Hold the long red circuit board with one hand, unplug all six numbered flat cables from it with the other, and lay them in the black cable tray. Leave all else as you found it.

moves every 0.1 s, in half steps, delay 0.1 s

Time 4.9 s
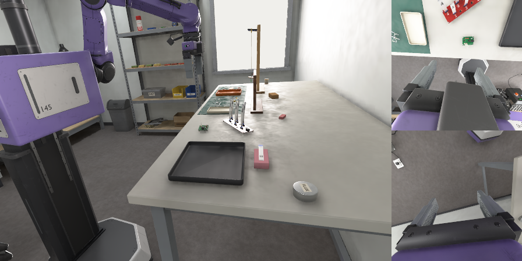C522 R431528285500600500538500593094e351495301 L497528476500600500462500407094e419449460

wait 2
R504502500498496500500
R510506499496490500500
R518510498494482497500
R527516495492474497500
R535522494491466495500
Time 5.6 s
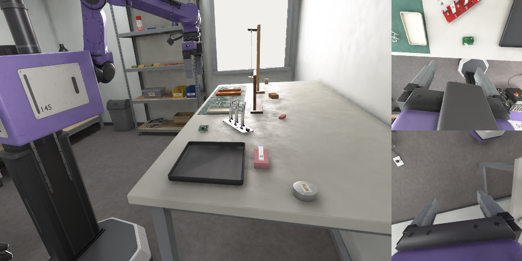C522 R432529285501600498533502594094e352495301 L497528476500600500462500407094e419449460

R545528495489458495500e518496502
R555532498485450492500e522494503
R566538500483440490500e526496503
R576544505481432490500e532498504
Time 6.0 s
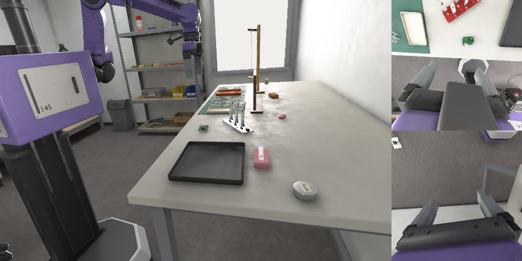C522 R439533284505600492511507599094e356494301 L497528476500600500462500407094e419448460

R587550510479424488500e536494506
R597554515478418485500e538496506
R606558524476412483500e541498507
R613562535474406481500e543502507
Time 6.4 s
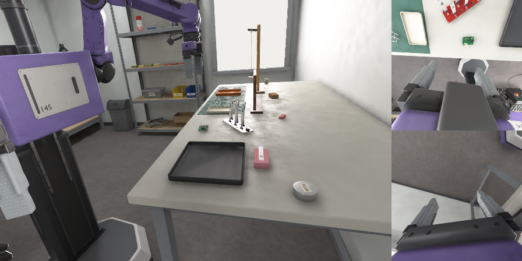C522 R452541286515598486473518595094e362494302 L497528476500600500462500407094e419449460

R619566548472402479500e547504510
R624570563473396477500e551506512
R626570577471394472500e553508512
R626572591469392470500e555510514
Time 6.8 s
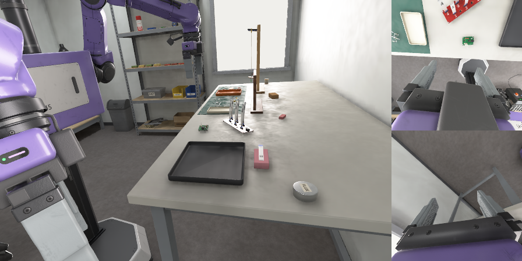C522 R470551293532593485433534566094e370494304 L497528476500600500462500407094e419449460

R623570603468392464500e554510516
R618570614466394460500e556514519
R611564620465398456500e556516521
R603556621466404450500e556522521
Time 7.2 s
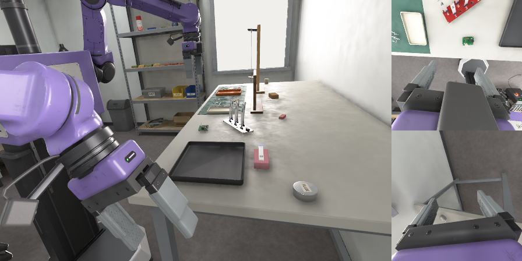C522 R489561308554584494417554515094e379496307 L497528476500600500462500407094e419449460

R591546615464412445500e554520522
R581536604465420442500e552518524
R570524591463430437500e548516524
R558510575465438434500e545512525
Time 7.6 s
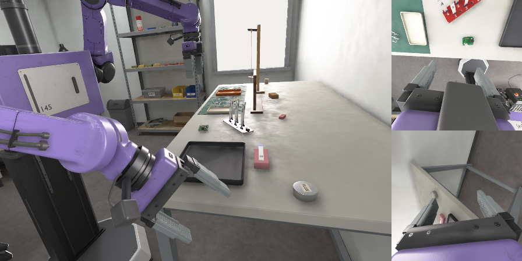C522 R503569325574567510439573469094e387499310 L497528476500600500462500407094e419449460

R545498564466444432500e543508527
R532486554468448432500e539506527
R519476544470450432500e537504526
R505470543469450434500e535504526
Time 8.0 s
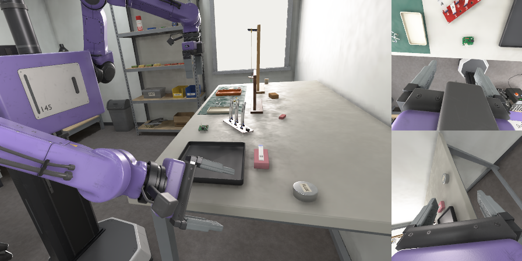C522 R510569335588541525479579442094e393500315 L497528476500600500462500407094e419449460

R491466543471450436500e529504524
R476466548473448436500e531502528
R462466550473446438500e529504526
R450468553474444443500e529504526
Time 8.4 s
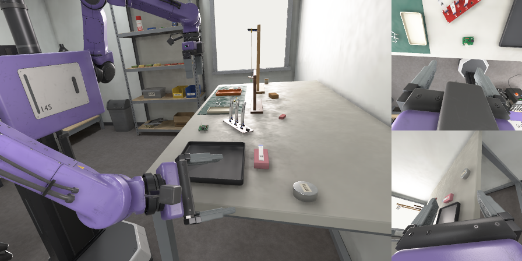C522 R509564341588516544522569431094e398500319 L497528476500600500462500407094e419449460

R437472553474444445500e526504523
R428478550476444449500e523500525
R420482547478444451500e525500527
R415488542477444455500e525500527
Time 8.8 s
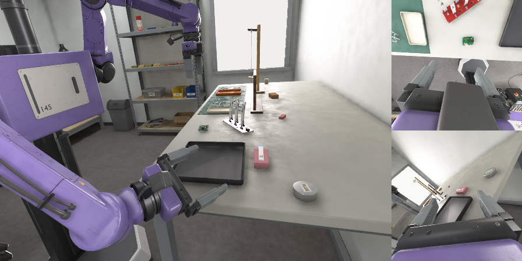C522 R500560349574500567558548435094e402500322 L497528476500600500462500407094e419449460

R413490538479444459500e522502523
R412496532480446463500e520502522
R413498524482448466500e516502520
R415502518483452470500e516502518
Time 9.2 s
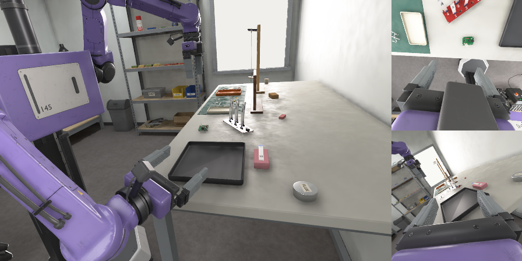C522 R487559355552495585583526451094e405500326 L497528476500600500462500407094e419449460

R420504515485454474500e512502516
R426506510487458476500e512502516
R433506506488462481500e513504514
R441506501490468483500e509502511
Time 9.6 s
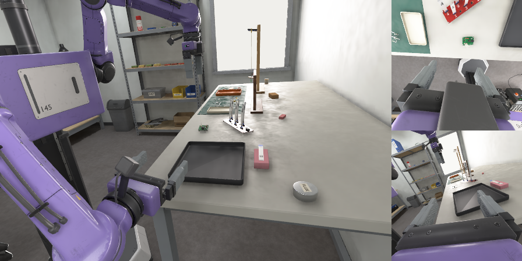C522 R475559357530497595595510470094e407499328 L497528476500600500462500407094e419449460

R452506500491472487500e507502509
R462504500493478489500e505502507
R472504499495484493500e505500507
R482504500496490496500
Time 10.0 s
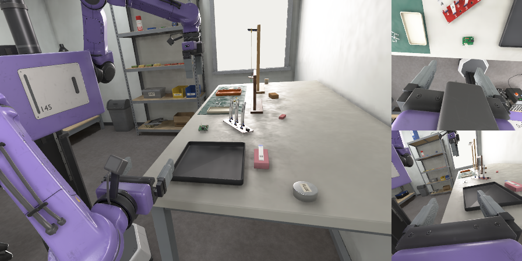C522 R468560357516499599599502484094e408500330 L497528476500600500462500407094e419449460

R490502499
hold
R498500500
hold
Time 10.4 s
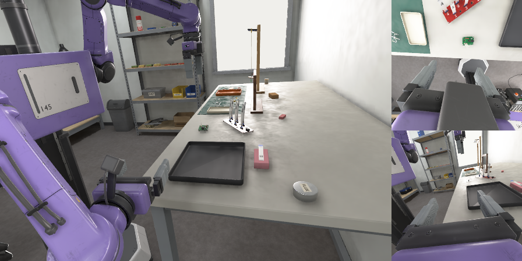C522 R466560356513500599599500487094e408500330 L497528476500600500462500407094e419448460

hold
R500498500500500500472 L502474502500502498500
L504444502498504498500
L508404503498506496500
L511378505496508496500
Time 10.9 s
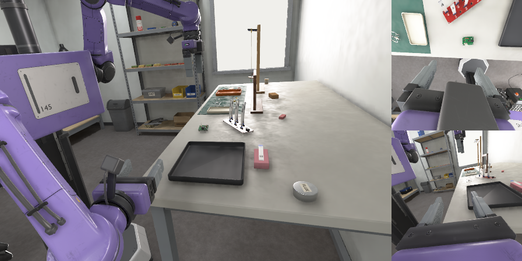C522 R466560356513500599599500487066e408499330 L498524476501600500461500408094e417447461

L519360508495514491500e483484538
L531360514491522487500e492486547
L550384522484534478500
L567418528479546471500
